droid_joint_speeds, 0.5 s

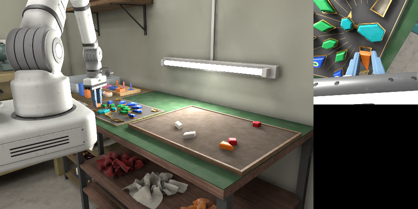R joints -54 42 114 0 24 -69, 347 389 47, 0 0 -100, -85 -53 0, 23. Torso joints 508. Base. Camera -53 -733 355, 53 81 -27, 83 -55 -3

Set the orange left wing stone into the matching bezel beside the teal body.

[-0.01, 0.07, -0.02, -0.04, -0.04, 0.05, 0.88, 0.000, 0.000, 0.000, 0.000]
